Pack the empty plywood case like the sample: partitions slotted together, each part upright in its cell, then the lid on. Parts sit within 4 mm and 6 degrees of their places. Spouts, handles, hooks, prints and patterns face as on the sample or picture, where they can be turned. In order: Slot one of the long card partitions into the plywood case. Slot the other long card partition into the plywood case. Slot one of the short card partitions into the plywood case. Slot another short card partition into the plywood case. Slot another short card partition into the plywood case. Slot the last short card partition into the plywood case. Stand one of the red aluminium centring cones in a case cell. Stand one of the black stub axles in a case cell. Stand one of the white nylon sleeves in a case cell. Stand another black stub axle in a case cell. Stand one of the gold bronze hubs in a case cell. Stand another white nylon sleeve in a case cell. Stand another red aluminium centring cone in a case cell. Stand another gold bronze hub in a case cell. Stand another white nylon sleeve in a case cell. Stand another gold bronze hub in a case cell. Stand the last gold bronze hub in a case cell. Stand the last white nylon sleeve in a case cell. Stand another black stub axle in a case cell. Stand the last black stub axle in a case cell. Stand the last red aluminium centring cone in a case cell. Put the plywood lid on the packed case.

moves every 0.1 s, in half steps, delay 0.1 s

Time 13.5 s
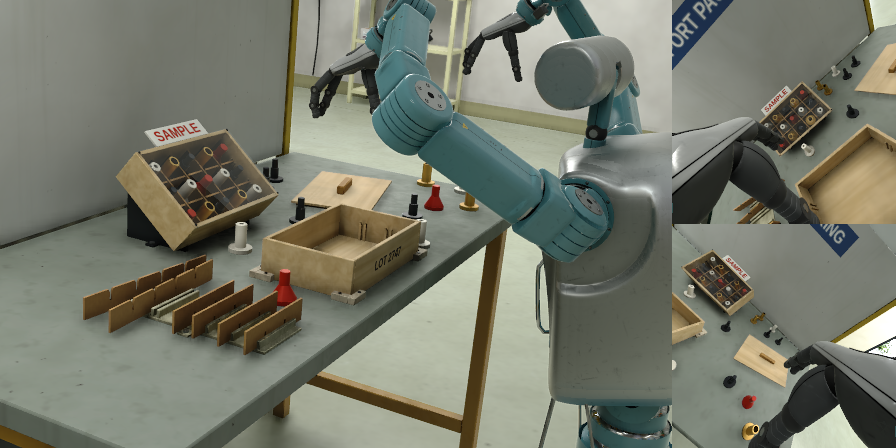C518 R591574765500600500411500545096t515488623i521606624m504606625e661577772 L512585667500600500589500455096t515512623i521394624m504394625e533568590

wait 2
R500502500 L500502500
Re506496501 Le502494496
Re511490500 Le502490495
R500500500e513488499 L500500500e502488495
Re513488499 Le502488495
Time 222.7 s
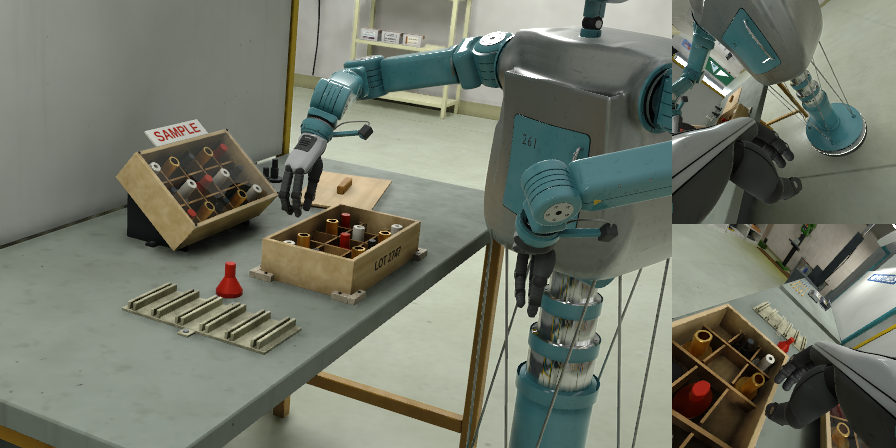C518 R491632685499600499444499417028t515525625i524568626m506569625e526581778 L583633576502600496500496400024t515473624i524434625m506434625e644565564

R468476597500522500500
R468478597501522498500
R467478599501522498500
R467478599500522500500
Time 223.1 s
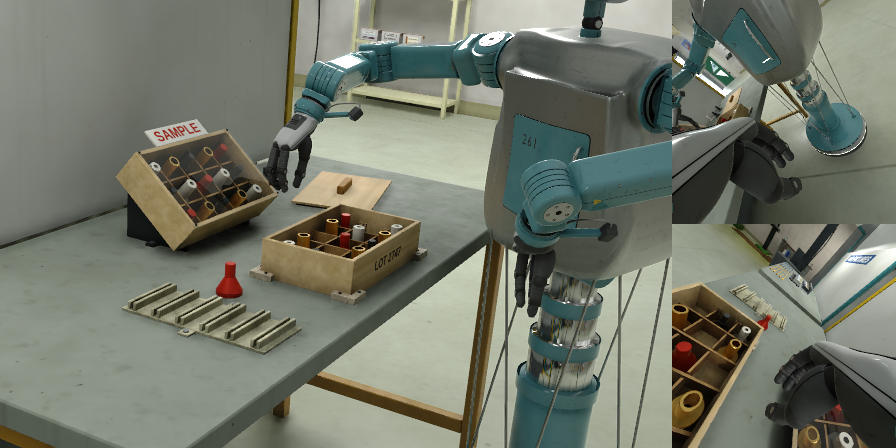C518 R484627707500600499432499427028t515525625i524568626m506569625e534573792 L583633576502600496500496400024t515473624i524434625m506434625e644565564

R466476596500520500500
R465476598500520500500
R467478599500522500500
R468478597500522500500
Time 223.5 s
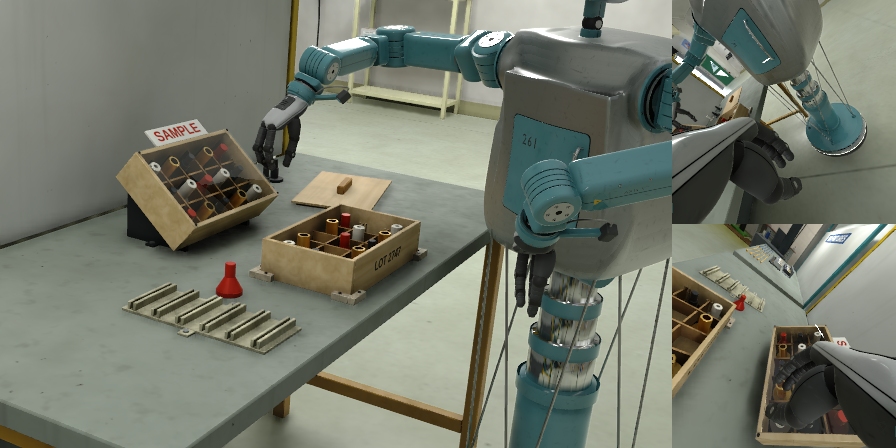C518 R477622728499600499421499439028t515525625i524568626m506569625e543565801 L583633576502600496500496400024t515473624i524434625m506434625e644565564

R467480599503522499500
R465486598502522501500
R467502599500522500500e525488518
R468520597500520500500
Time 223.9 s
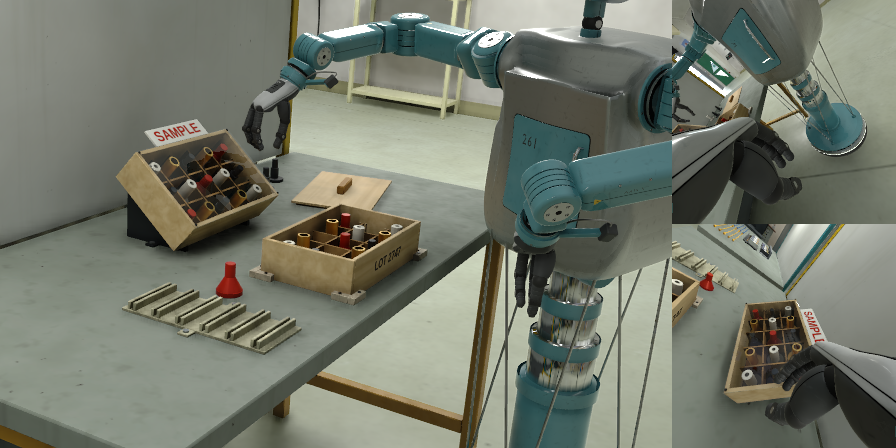C518 R470618750499600499412499453028t515525625i524568626m506569625e550560805 L583633576502600496500496400024t515473624i524434625m506434625e644565564

R467530595500520500500
R468534595501520498500
R468534595502522501500
R468534595502522501500
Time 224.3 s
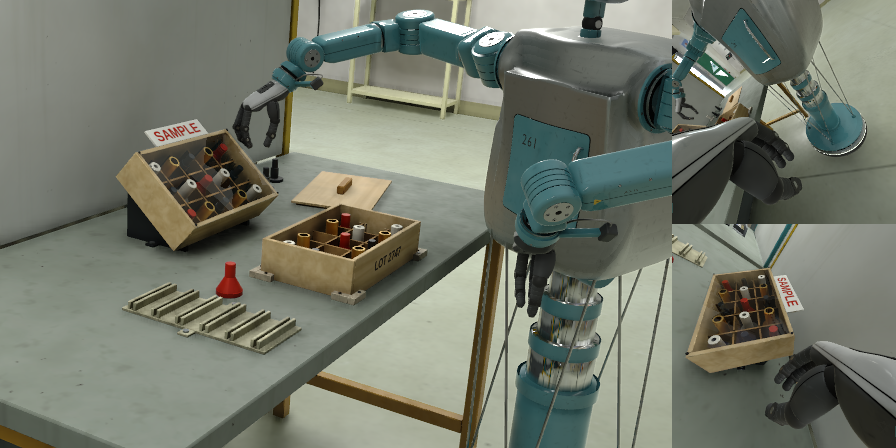C518 R463624771500600499406500467028t515525625i524568626m506569625e551560806 L583633576502600496500496400024t515473624i524434625m506434625e644565564

R467534595500520500500
R467534595500520500500
R467534595502520501500
R469534594502522501500
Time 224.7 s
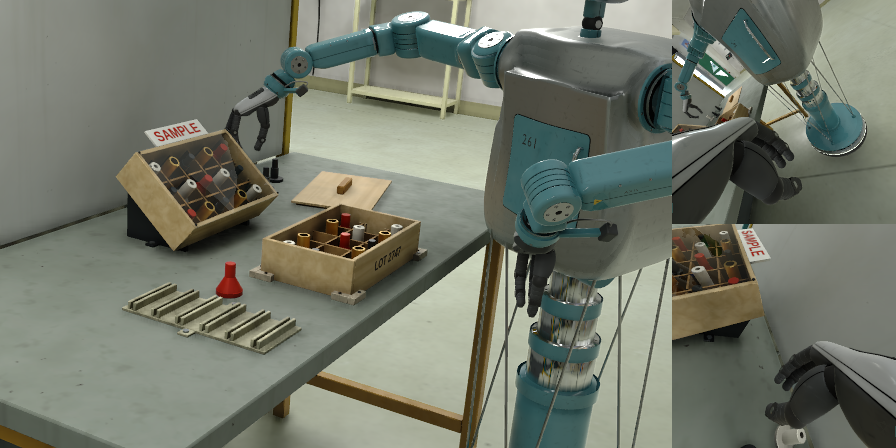C518 R456632792500600499402500482028t515525625i524568626m506569625e547563804 L583633576502600496500496400024t515473624i524434625m506434625e644565564

R471530584502520501500
R477526571502516501500
R483522552500510500500
R490518528500506500500
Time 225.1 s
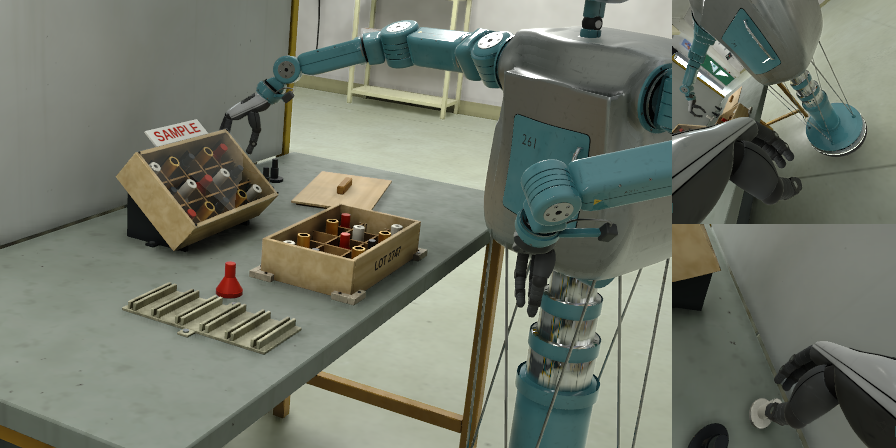C518 R451638809500600499400500495028t515525625i524568626m506569625e542569800 L583633576502600496500496400024t515473624i524434625m506434625e644565564

R494514513
hold
hold
hold
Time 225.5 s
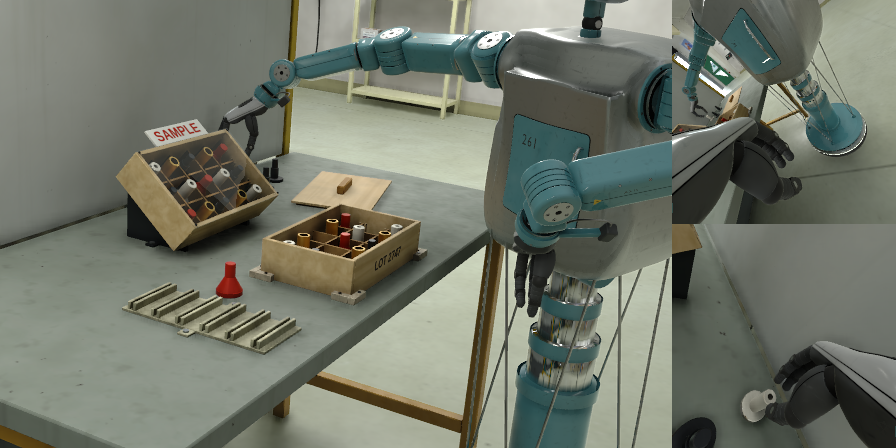C518 R450640812500600499400500496028t515525625i524568626m506569625e540570798 L583633576502600496500496400024t515473624i524434625m506434625e644565564

R500512500
R499524497
R499530497502500501500
R501526498
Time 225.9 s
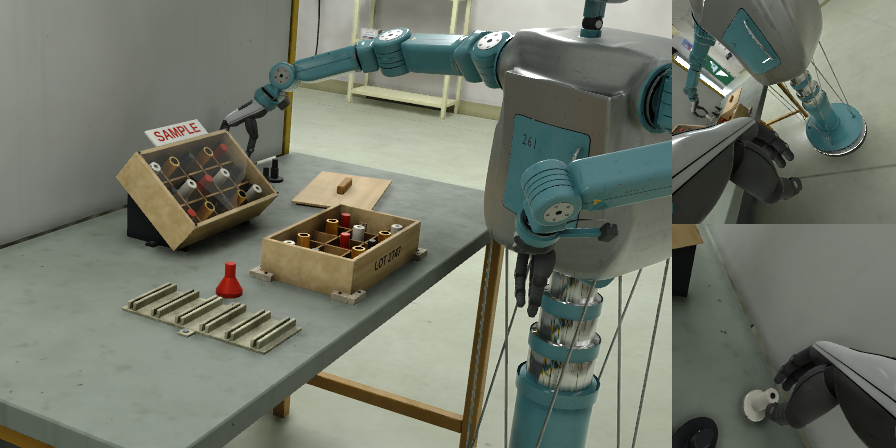C518 R450644811500600500400500496028t515525625i524568626m506569625e539572797 L583633576502600496500496400024t515473624i524434625m506434625e644565564

R500516500
hold
hold
Rt500504500i500496500m500497500
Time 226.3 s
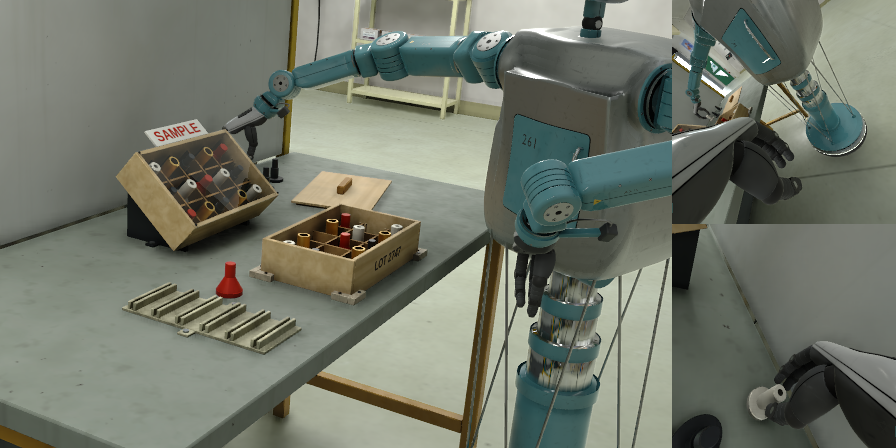C518 R450647811499600500400499496028t515525625i524568626m506569625e539573797 L583633576502600496500496400024t515473624i524434625m506434625e644565564

Rt500506500i500494500m500495500
Rt500506500i500493500m500495500
Rt500505500i500493500m500495500
Ri500493500m500495500
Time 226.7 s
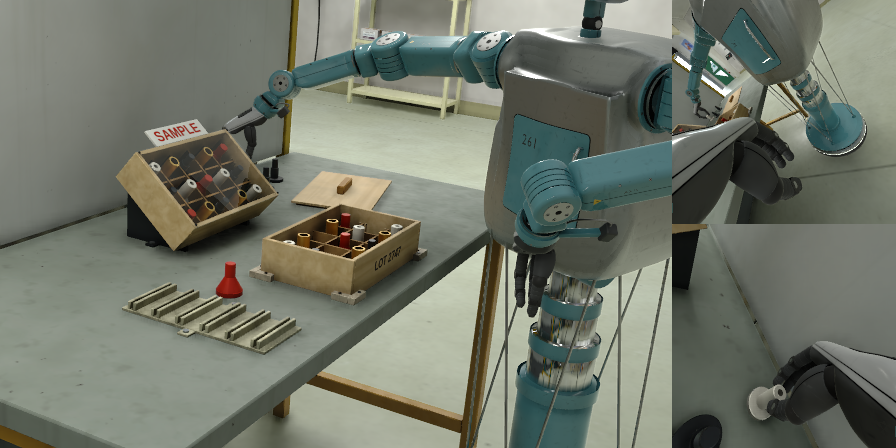C518 R450647811499600500400499496017t515530625i524562626m506563625e539573797 L583633576502600496500496400024t515473624i524434625m506434625e644565564

Rt501500500i500499499m500495500
R500500500501500498500t501503499i499496499m500499500
Rt501508498i499495499m500499499
Rt501512497i499493498m500498498
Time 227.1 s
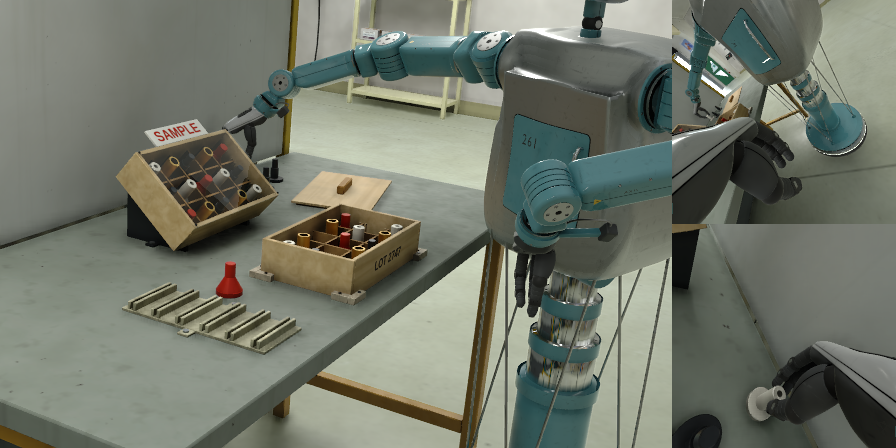C518 R450646811500600500400500496016t515530625i524560626m506561626e539573797 L583633576502600496500496400024t515473624i524434625m506434625e644565564

Rt501509497i499494498
Rt501508498
hold
Rt501509498
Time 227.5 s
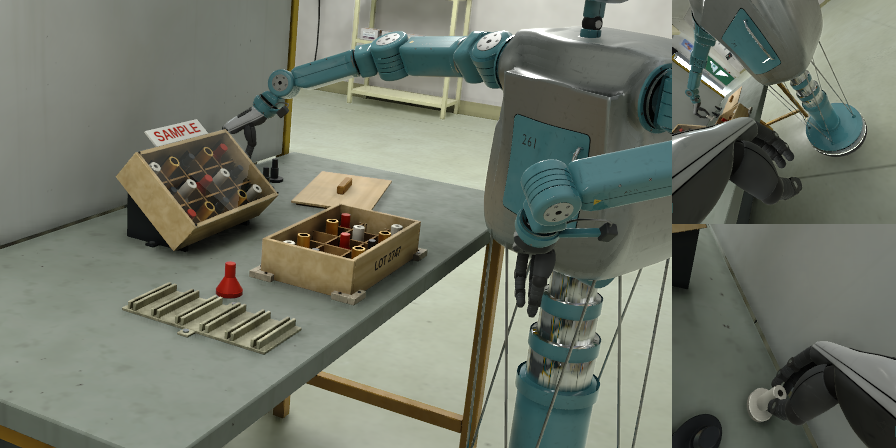C518 R450646811500600500400500496014t514531624i525559626m506561625e539573797 L583633576502600496500496400024t515473624i524434625m506434625e644565564

Rt502509498
hold
hold
R500492500
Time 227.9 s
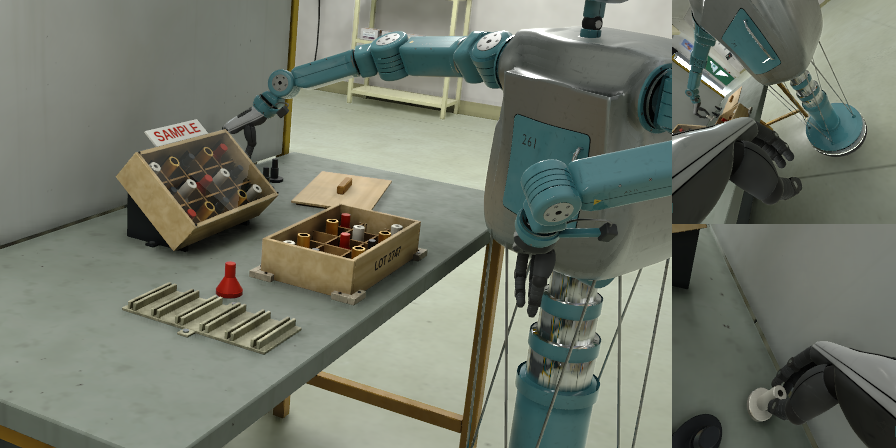C518 R450647811500600500400500496014t514531624i525559626m506561625e539573797 L583633576502600496500496400024t515473624i524434625m506434625e644565564

R501486498
R506480487t502509498m500497499
R510476472
R520474450t502510498
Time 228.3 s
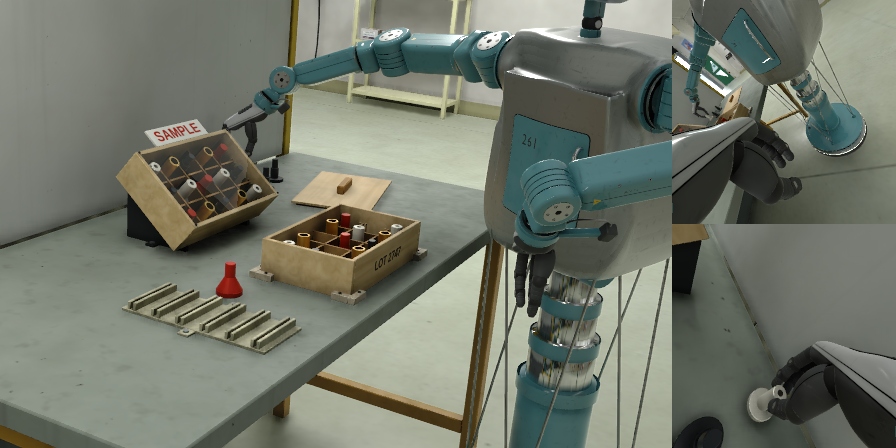C518 R451643808500600501400500496014t514531625i525560626m506561625e541570799 L583633576502600496500496400024t515473624i524434625m506434625e644565564

R528472432i498493498
R535466417
R536464409t502510497
R537464407
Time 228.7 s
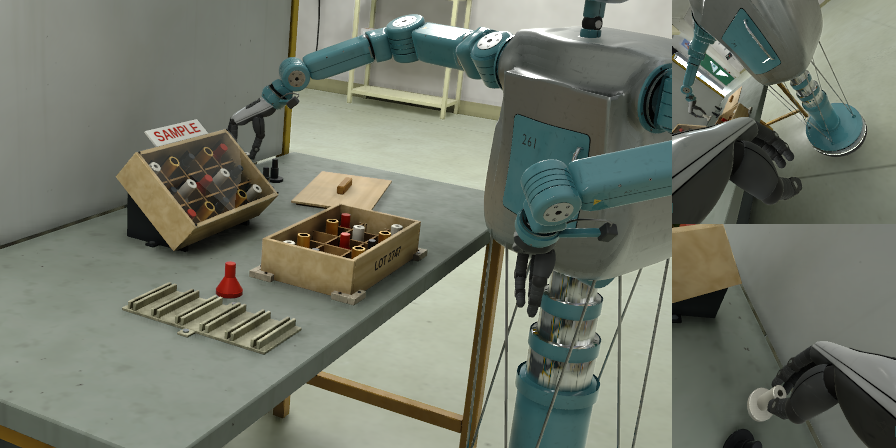C518 R458636791500600501400500496014t514531625i524560626m506561625e549562805 L583633576502600496500496400024t515473624i524434625m506434625e644565564

R537466407e518490513
R539466408
R536464409
R536464409
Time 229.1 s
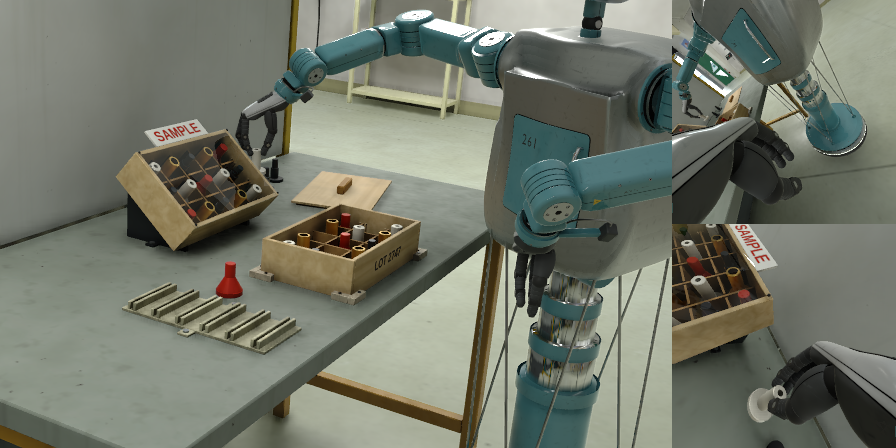C518 R466628771500600501400500497014t514531624i524560626m506561625e552560807 L583633576502600496500496400024t515473624i524434625m506434625e644565564

R537464407
R539466408
R538466410
R537468407
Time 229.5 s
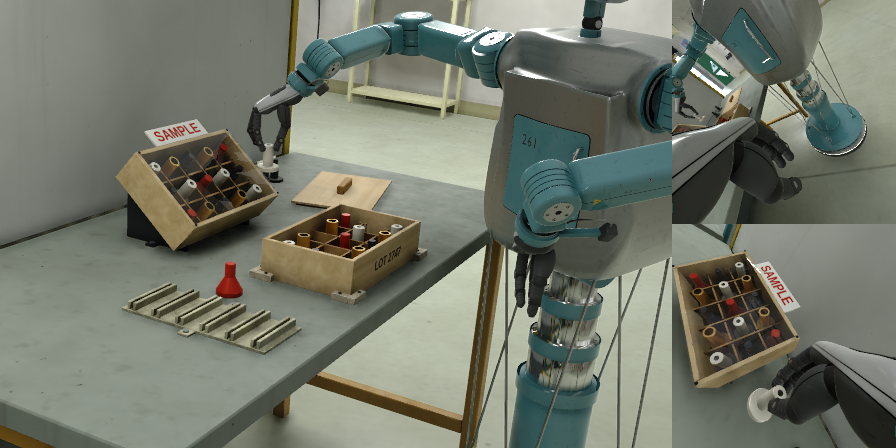C518 R474620751500600501400500497014t514531624i524560626m506561625e549561805 L583633576502600496500496400024t515473624i524434625m506434625e644565564

R537474407
R538488405
R538502405
R539510403
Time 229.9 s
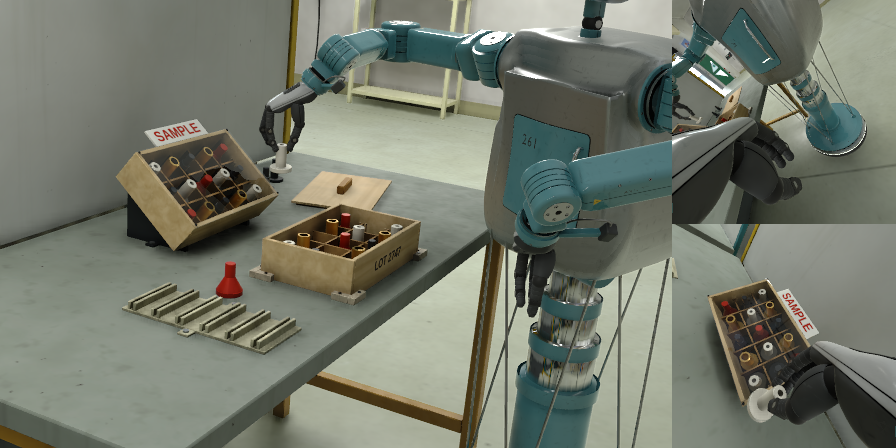C518 R482617731500600501400500497014t514531624i524560626m506561625e539567798 L583633576502600496500496400024t515473624i524434625m506434625e644565564

R540510402
R541510402e445532432
R541512404e448532424
R539512403e452534415
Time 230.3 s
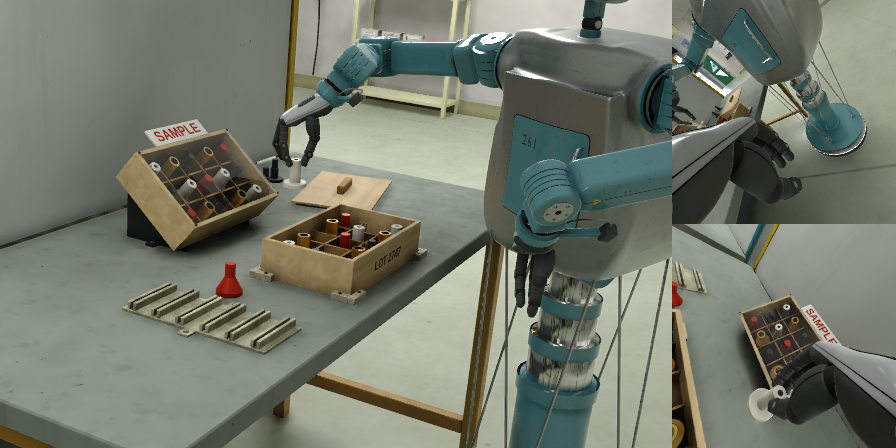C518 R490619710500600501400500497014t514531624i524560626m506561625e527575783 L583633576502600496500496400024t515473624i524434625m506434625e644565564

R539512403
R539510403
R541512404
R539510403
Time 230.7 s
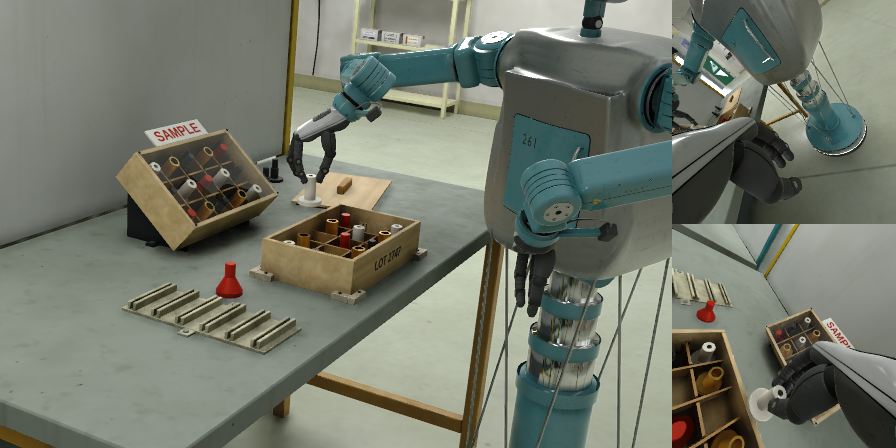C518 R499622688500600501400500497014t514531624i524560626m506561625e519582762 L583633576502600496500496400024t515473624i524434625m506434625e644565564

R540510406e485520397
R537510412e492514405
R532508422e500512417
R523506443e503508440
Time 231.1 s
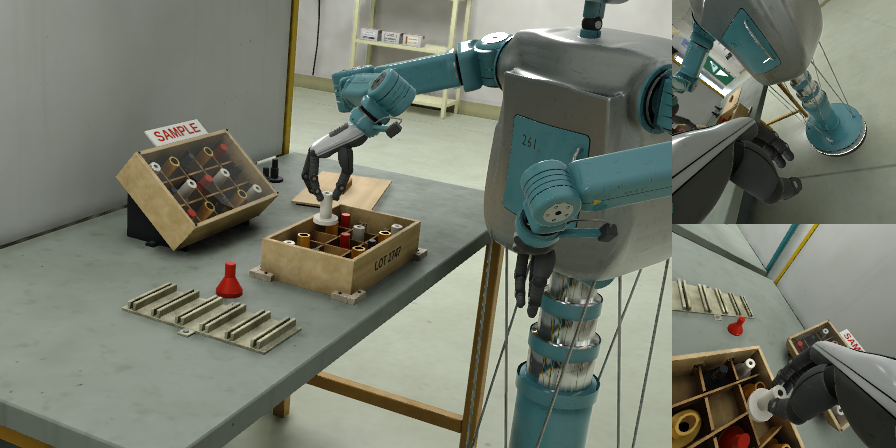C518 R507624669500600501400500497014t514531624i524560626m506561625e517586741 L583633576502600496500496400024t515473624i524434625m506434625e644565564

R514506463
R508504482
R502500495
hold
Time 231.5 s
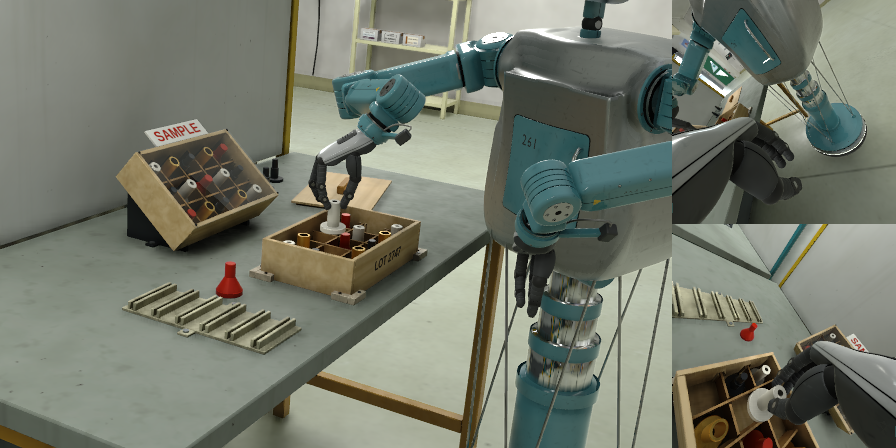C518 R509625664500600501400500496014t514531624i524560626m506561625e517587735 L583633576502600496500496400024t515473624i524434625m506434625e644565564

hold
hold
R501512503495500502500
R500526504492500503500
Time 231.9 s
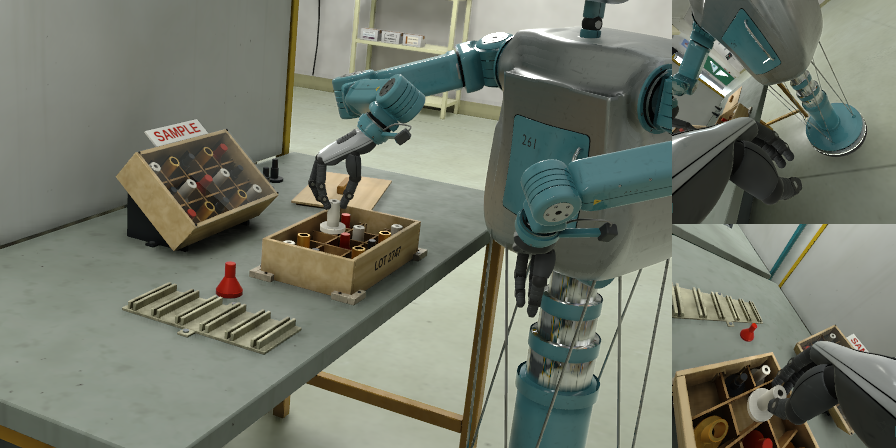C518 R509625664499600499400499496014t514531624i524560626m506561625e518587736 L583633576502600496500496400024t515473624i524434625m506434625e644565564

R500542504
R501554503497500501500
R499560502
R499556502
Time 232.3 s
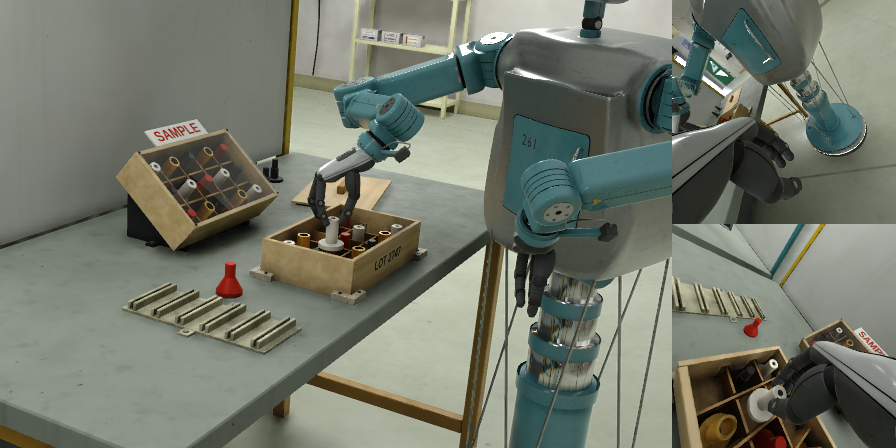C518 R508636665498600497400498496014t514531624i524560626m506561625e519593739 L583633576502600496500496400024t515473624i524434625m506434625e644565564

R500544500e505512502
R500532500
R500520500
R500514500
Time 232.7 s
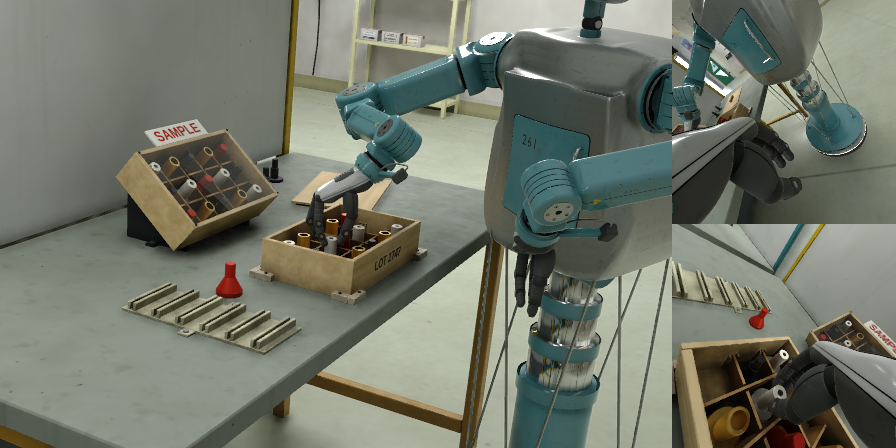C518 R509644665498600497400498496014t514531624i524560626m506561625e521595740 L583633576502600496500496400024t515473624i524434625m506434625e644565564

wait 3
R500502500t501505499i499496499m500498500
Rt500501500i500499500m500499500
Rt500499500i500501500m500501500
Rt500498500i500502500m500502500
Rt500498500i500502500m500503500
Rt500497500i500503500m500503500
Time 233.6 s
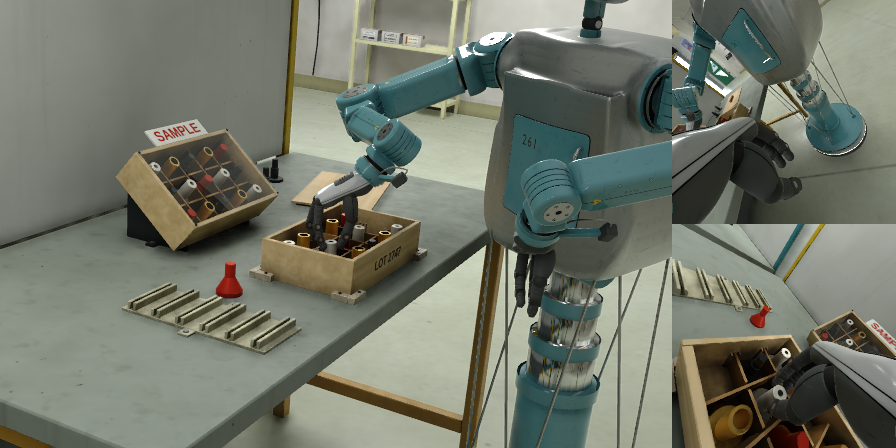C518 R508645665498600496400498497018t514529625i524562626m506563625e521596739 L583633576502600496500496400024t515473624i524434625m506434625e644565564

R500502500t500497500i500504500m500504500
Rt501499500i499505499m500502500
Ri499503499
R500492500i500501499
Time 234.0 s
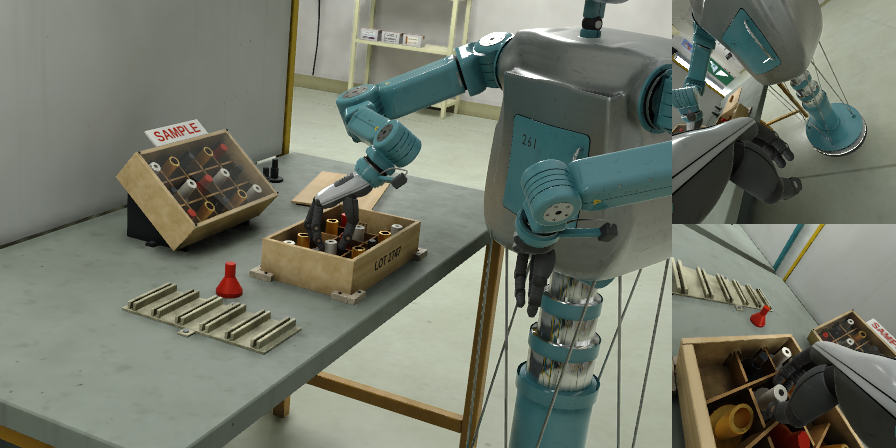C518 R508645665498600496400498497025t514527625i524566626m506566625e521596739 L583633576502600496500496400024t515473624i524434625m506434625e644565564

R500478500
R500464500
R500454500
R500456500
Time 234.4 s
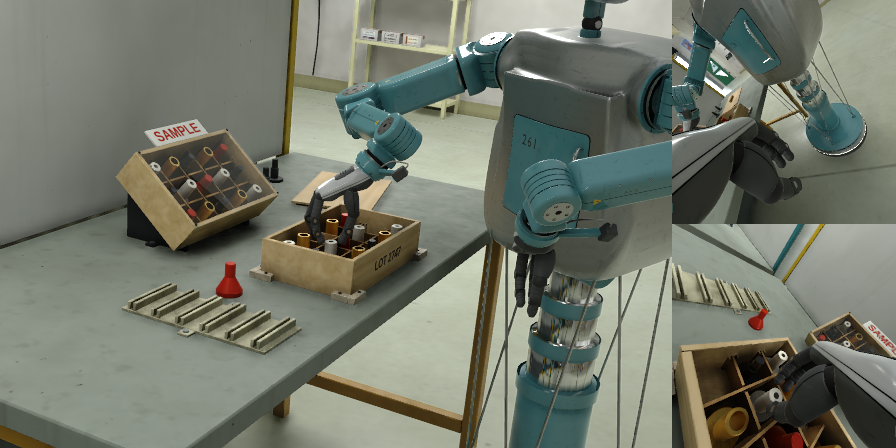C518 R509639665498600496400498497024t515527625i524566625m506566625e520594739 L583633576502600496500496400024t515473624i524434625m506434625e644565564

R500464500
R500480500
R500492500
R500498500
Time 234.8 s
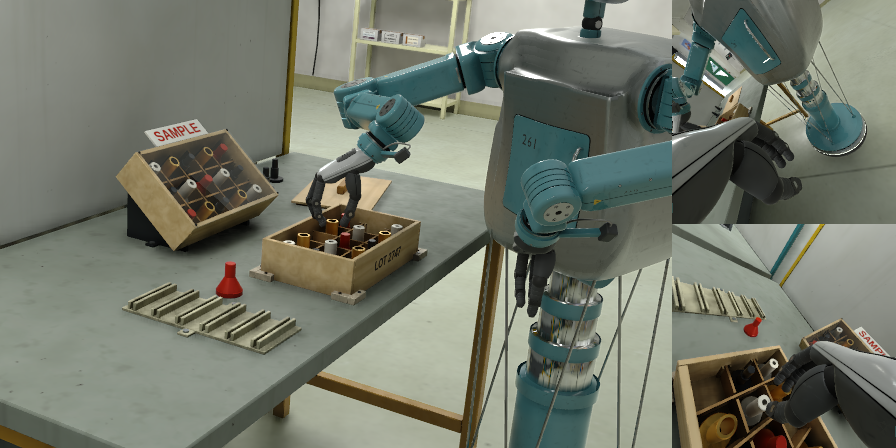C518 R509633665498600496400498497024t515527625i524566625m506566625e519592739 L583633576502600496500496400024t515473624i524434625m506434625e644565564

hold
hold
B500500496
B500500485
B500500471
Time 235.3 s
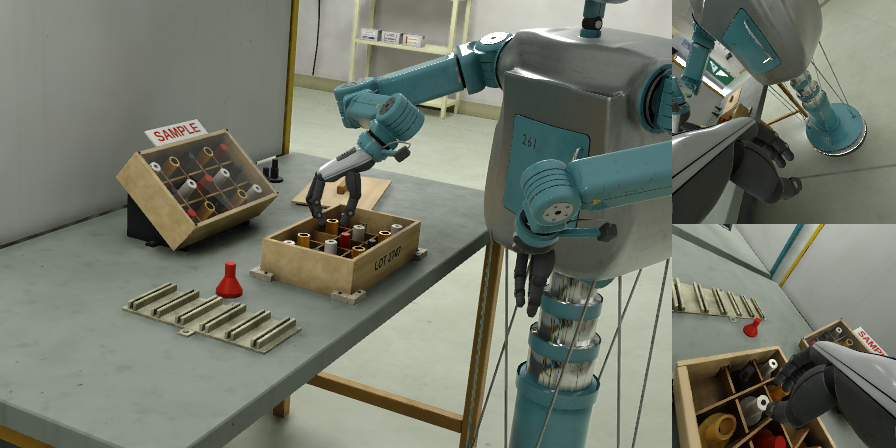C518 R508633666498600497400498498024t515527625i524566625m506566625e520592741 L582633577502600496499496400024t515473624i524434625m506434625e642565564

B499500458
B499500446
B499500437
B499500432
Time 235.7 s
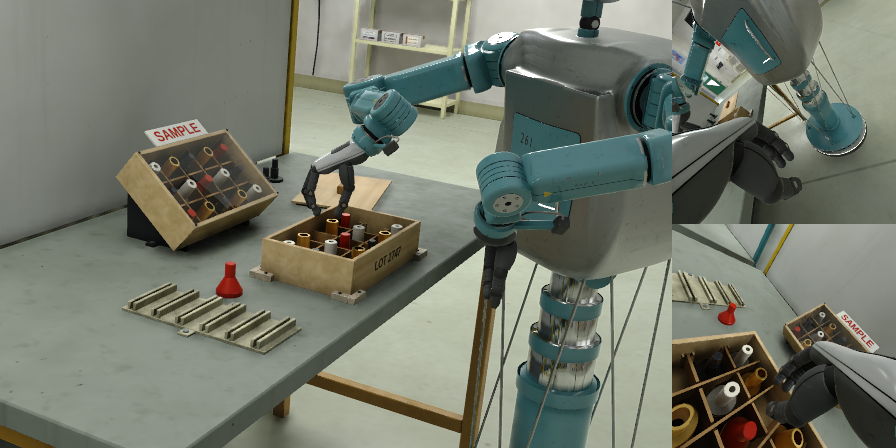C518 R505633685498600497401498512024t515527625i524566625m506566625e528592759 L565633586502600496485496401024t515473624i524434625m506434625e620565565

B499500430
B499500430
B499499434
B499499440
